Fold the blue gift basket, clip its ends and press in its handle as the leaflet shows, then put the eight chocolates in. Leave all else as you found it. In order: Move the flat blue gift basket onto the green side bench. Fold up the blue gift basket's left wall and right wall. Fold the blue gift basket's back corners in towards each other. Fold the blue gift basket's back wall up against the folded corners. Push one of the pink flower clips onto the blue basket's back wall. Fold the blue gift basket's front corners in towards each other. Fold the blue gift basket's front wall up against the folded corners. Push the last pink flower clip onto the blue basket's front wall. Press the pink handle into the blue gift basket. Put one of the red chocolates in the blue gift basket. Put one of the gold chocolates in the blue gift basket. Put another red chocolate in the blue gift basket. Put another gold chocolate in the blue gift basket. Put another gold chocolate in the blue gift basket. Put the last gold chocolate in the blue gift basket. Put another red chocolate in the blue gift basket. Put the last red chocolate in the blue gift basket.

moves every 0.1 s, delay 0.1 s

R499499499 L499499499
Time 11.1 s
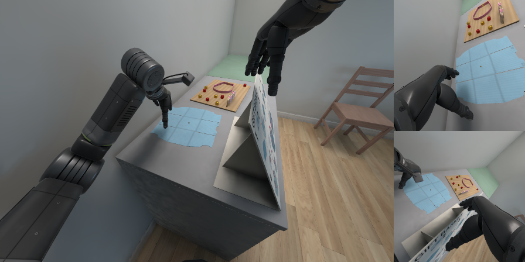C541 R541524327500600500496500600096t515488623i521606624m504606625r487607622l472604602e609509276 L478570360500600500504500400096t515512623i521394624m504394625r487393622l472396602e430572300 E497531

E490505
E466518
E432535
E400551
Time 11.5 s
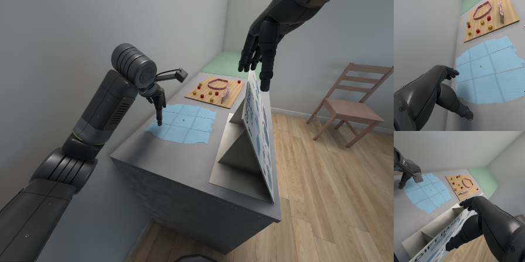C543 R535523330500600500489500599096t515488623i521606624m504606625r487607622l472604602e606508284 L470570358500600500511500401096t515512623i521394624m504394625r487393622l472396602e425571296 E493533

E380561
E378562
E396553
E429536
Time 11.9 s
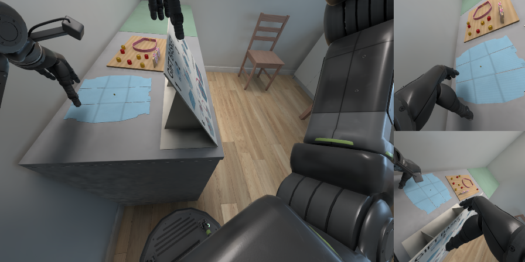C554 R487520336500600500446500584096t515488623i521606624m504606625r487607622l472604602e571505326 L416566333500600500554500416096t515512623i521394624m504394625r487393622l472396602e404568257 E466547

hold
hold
hold
hold
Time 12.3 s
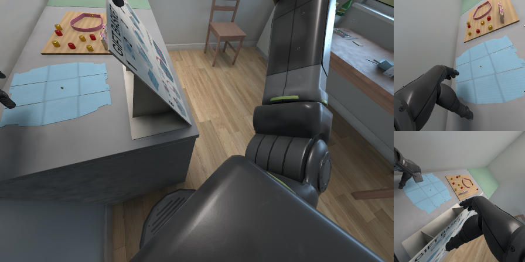C558 R468519333500600500432500573096t515488623i521606624m504606625r487607622l472604602e553504338 L400565317500600500568500427096t515512623i521394624m504394625r487393622l472396602e401567240 E455552

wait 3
Lm500503500
Li498500500m500520498r500513502l500503502
Li496500500m500547483r500540494l502524507
Li495500500m502556459r502561468l506556494
Lm502540454r503551450l507561465
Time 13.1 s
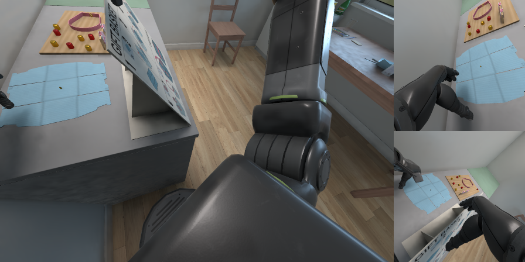C558 R468518333500600500432500573096t515488623i521606624m504606625r487607622l472604602e553504339 L400565316500600500568500427091t515512623i519394624m504417622r487410623l472402606e401567240 E455552

Li498500500m502516467r502525452l504538454
Lr501505474l502510464
Lm500500496l500500488
Lt500499500i500501500r500500498l501499495
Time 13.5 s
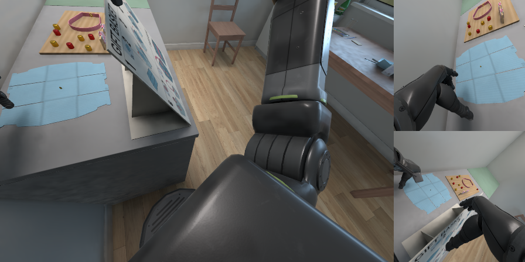C558 R468518333500600500432500573096t515488623i521606624m504606625r487607622l472604602e553504339 L400565316500600500568500427071t515512623i516395624m506457576r490460568l478462565e401567240 E455552

L499504512500499500500t500494501i500507501e500493503
L497510530500498500500t500488501i500511501e501482507
L495516542500498500500t500486501i500514498e503475512
L494518544501497500500t500487495i500514491e509480517
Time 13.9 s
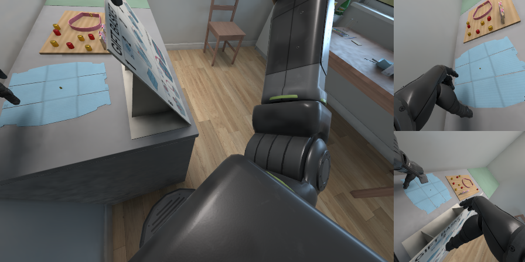C558 R468518333500600500432500573096t515488623i521606624m504606625r487607622l472604602e553504339 L399567322500600499569499428062t515506624i516402625m506456575r490460567l479461560e401563241 E455552

L494522542501497500500t500488489i500514484e516490523
L495524541501497501500t500488483i500511485e522496526
L496530536501497501500t501491486i501510491
L497534530t501489492i501510497
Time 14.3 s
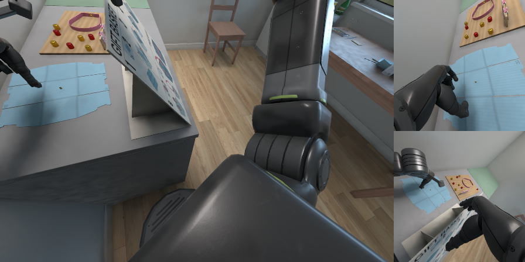C558 R468519333500600500432500573096t515488623i521606624m504606625r487607622l472604602e553504338 L397576339501600499572499431035t516488614i516421610m506456575r490460566l479461560e407558249 E455552

L498528518501498500500t501489497i501511500
L499514507t501488499i501507500
Li501505500
Lt500495500i500503500
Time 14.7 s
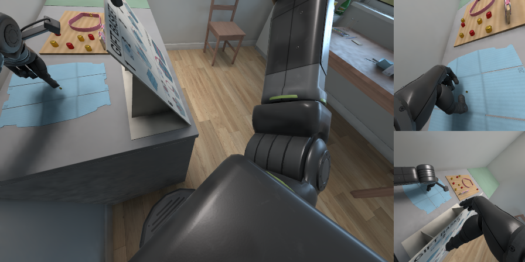C558 R468519333500600500432500573096t515488623i521606624m504606625r487607622l472604602e553504338 L396587348501600500574499433016t517475606i517433608m506456575r490460566l479461560e413560255 E455552

Lt499504500i500504499m500500499r500500499l500500499
Lt500506500i500501500m501500500
Lt500499500i500501500
L500498498t501497500
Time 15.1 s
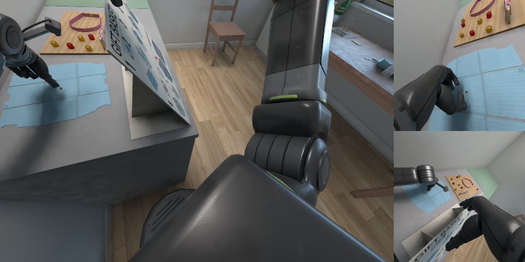C558 R468519333500600500432500573096t515488623i521606624m504606625r487607622l472604602e553504338 L396587348500600500574500433013t517475606i518436607m506457574r490460566l479461560e413560255 E455552

Lt500496500m499500500r500500501
Lt501497499i501504499r500499500
Lt501491496i502510495m500500497r500499498l500500498
Lt500499500i500499500m500499500r500499500l500500501
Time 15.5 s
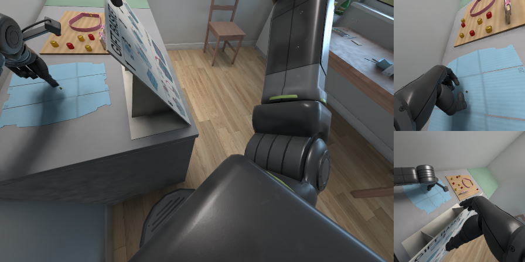C558 R468519333500600500432500573096t515488623i521606624m504606625r487607622l472604602e553504338 L396586348500600500574500433009t517471606i518437608m506457574r490460566l479461559e413560255 E455552

Lm500500501r500500501l500500501
L500501499
L500510499
L500518498
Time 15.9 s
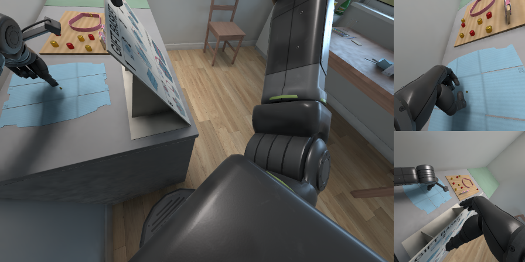C558 R468519333500600500432500573096t515488623i521606624m504606625r487607622l472604602e553504338 L396586348500600500574500433007t517469606i518437607m506456574r490460566l478461560e413560255 E455552

L500521498
L500517498
L500512499
L500508499
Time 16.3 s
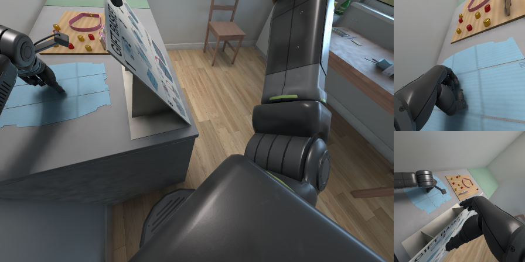C558 R468519333500600500432500573096t515488623i521606624m504606625r487607622l472604602e553504338 L396593348500600500574500433008t517470606i518436607m506457574r490460566l478461560e413564254 E455552

L500507498
L500508498
L500508499499500500500t500497501i500503501
Lt500496501
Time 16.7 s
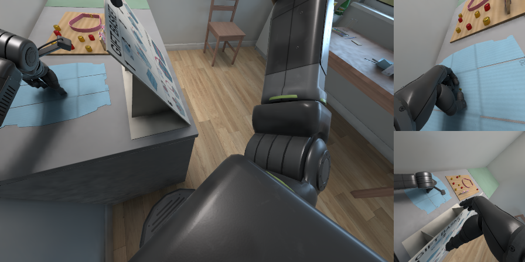C558 R468519333500600500432500573096t515488623i521606624m504606625r487607622l472604602e552504339 L396596349500600501574501433008t517470605i518436606m506457574r490460566l478461560e413566254 E455552

hold
L500508498i500504501
hold
Lt500498501
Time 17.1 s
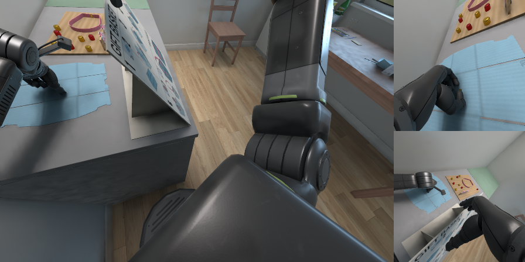C558 R468519333500600500432500573096t515488623i521606624m504606625r487607622l472604602e552504339 L396595349499600501574501433004t517467606i518438607m506457574r490460566l478461560e413565254 E455552

Lt500502501i500504501
hold
Li500504501
hold
Li500504501
hold
hold
Li500504501
hold
hold
Li500504501
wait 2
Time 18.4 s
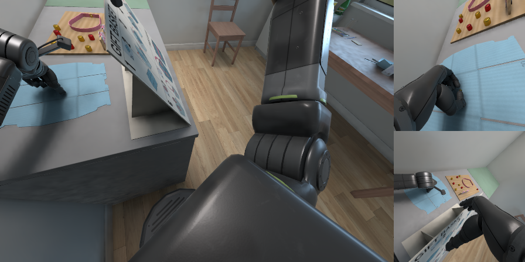C558 R468519333500600500432500573096t515488623i521606624m504606625r487607622l472604602e552504339 L396595349499600501574502433003t517468606i519443607m506457574r490460566l478461560e413565254 E455552

Li500504501
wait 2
Lt501500500i500499500
Lt501497499i500501499m500500499r500500499l501500499
Li500502499m500500497r500500497l501500497
hold
R500499499 Li500502501m500500497r500500497
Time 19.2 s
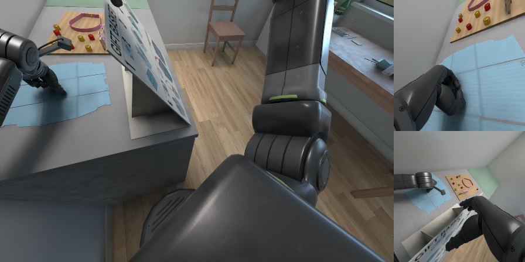C558 R468519333500600500432500573096t515488623i521606624m504606625r487607622l472604602e552504339 L396596349499600501574501433000t517466605i519446605m506457574r490460566l479461559e413566254 E455552

Lt500499500m500500497r500500497l500500498
hold
hold
L500502498m500499498r500499498l500499499
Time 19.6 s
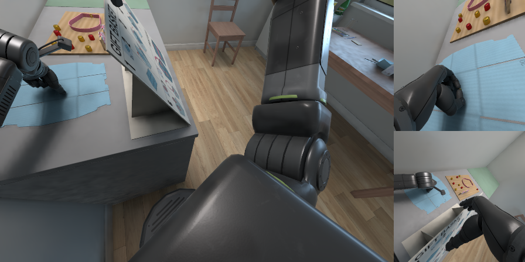C558 R468519333500600500432500573096t515488623i521606624m504606625r487607622l472604602e552504339 L396596349500600501574501433000t517465604i519447605m506457569r490460561l479461556e413566254 E455552

L500496498
L500491498
L500487498t500498500i500503500
L502479496t500497500l500500499
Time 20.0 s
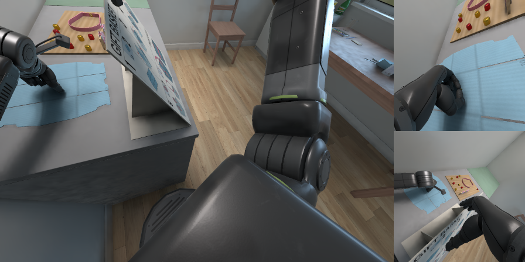C558 R468519333500600500432500573096t515488623i521606624m504606625r487607622l472604602e553504338 L396594348500600500574500433000t517464605i519448606m506456567r490459560l478460555e414565254 E455552

L505472493m500500498r500499499l500499498
L508470489e493487497
L511471485m500500499l501500500
L514475482m500500501
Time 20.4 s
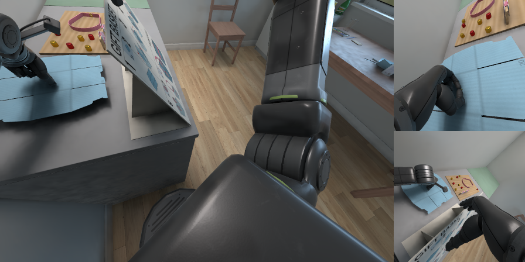C558 R468518333500600500432500573096t515488623i521606624m504606625r487607622l472604602e553503338 L398583345500600500574500433000t517464606i519448607m506456566r490458559l478459553e412561253 E455552

L516476480i501503499
L518479478t501497499i501504498
L518480477t501496499m500500499r500500499l500500499e491495491
L519482476t501495498i501505497m500500498r500500498l500499498e488489488
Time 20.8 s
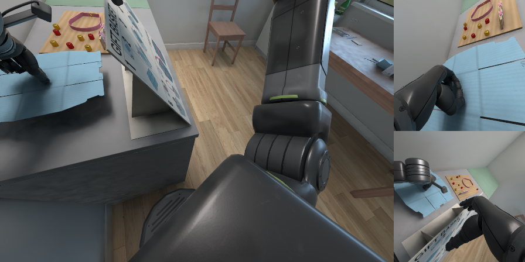C558 R468518333500600500432500573096t515488623i521606624m504606625r487607622l472604602e553503338 L405574337500600500574501433000t517464606i520448608m506456567r490458559l479460554e408559250 E455552

L518483476m500500497r499499498e486482486
L514488482t500494497i501506497e489485489
L506495491i500506496m500499498r500499499e495492495
Lt500493497i500507496l500500499
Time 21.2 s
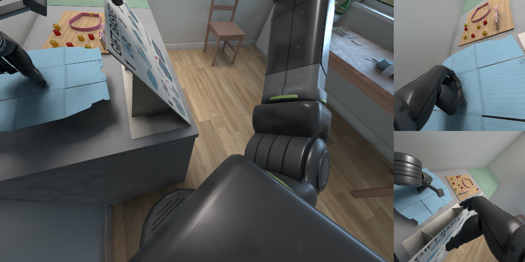C558 R468518333500600500432500573096t515488623i521606624m504606625r487607622l472604602e553503339 L411569330499600501574501433000t518464606i520448608m506456564r490457557l478459552e403553245 E455552

Lt501494497r500500499
Lt500496498i501505497
L501503499t501497499i501504498m500501501r500500501l500500501
L500517499m500501502r500501502l501500502e496502494
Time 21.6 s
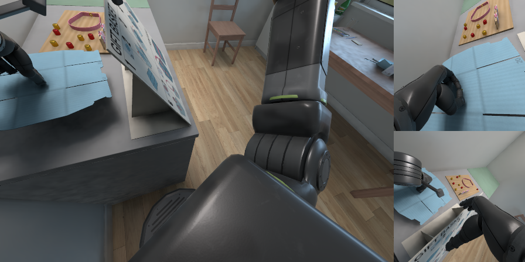C558 R468518333500600500432500573096t515488623i521606624m504606625r487607622l472604602e553503338 L411569329500600500574500433000t517464606i519448608m506455563r490457556l478459551e403553245 E455552

L500531499m500501503l501501502e495508491
L499538498t500496498r500501502e496516491
L500538498r500500501e498521494
L500534499
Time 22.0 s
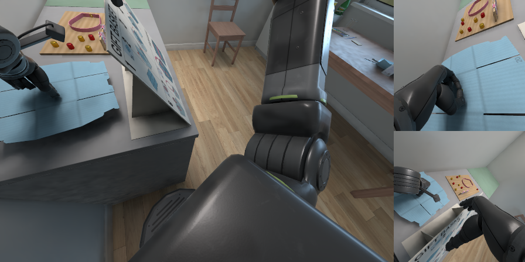C558 R468519333500600500432500573096t515488623i521606624m504606625r487607622l472604602e553504339 L411582330500600500574500433000t518464607i519449608m506456566r490458559l479460553e401557243 E455552

L500527499
L500519499l500500501
L500512498
L500506498
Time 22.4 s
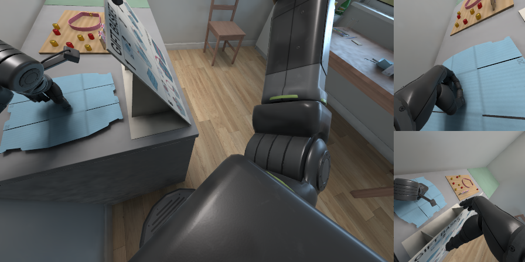C558 R468518333500600500432500573096t515488623i521606624m504606625r487607622l472604602e553503338 L411592329500600500574500433000t518464607i519449608m506456566r490458559l479460554e401563241 E455552

L500503499t500498499i500502499
Lt500499500i500501500
Lt500501500i500499500
Lt500502500i500498500
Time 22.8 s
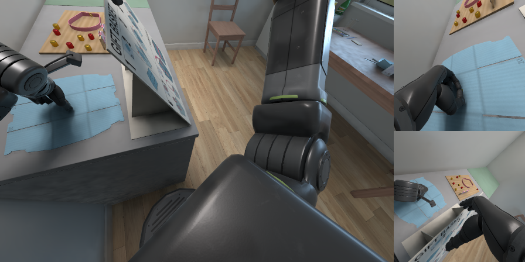C558 R468518333500600500432500573096t515488623i521606624m504606625r487607622l472604602e553503338 L411594329500600500574500433000t517464607i519449609m506456566r490458559l478460554e401564240 E455552

Lt500503500i500497500
Lt500507500i499490500m500501503r500500502l500500502
Lt500504500m500501505r500500503l501502503
Lt500501500m500500506r500499503
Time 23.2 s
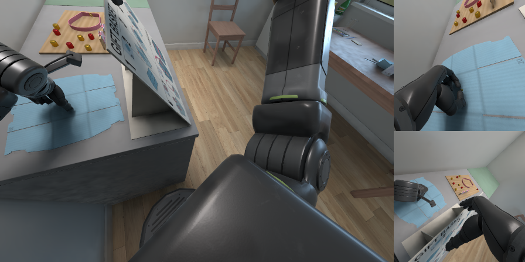C558 R468518333500600500432500573096t515488623i521606624m504606625r487607622l472604602e553503338 L411594329500600500574500433002t517467607i519444608m506456567r490458560l478460554e401564240 E455552

Lt500498500m500500505r500500502l501501503
Lr500500502l500500502
Lm500500502
L500502498r500501502l500500501
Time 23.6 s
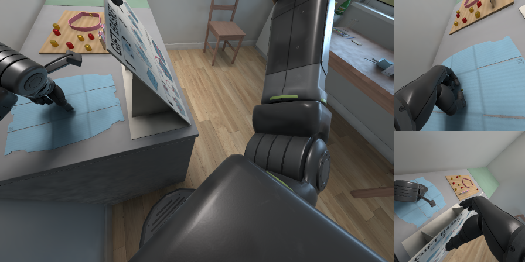C558 R468518333500600500432500573096t515488623i521606624m504606625r487607622l472604602e553503338 L411594329500600500574500433006t517468607i518438608m506457573r490458563l479461558e401564240 E455552

L500504498l500500501
L500504499
L500502499r500501501
L501502499i499500500
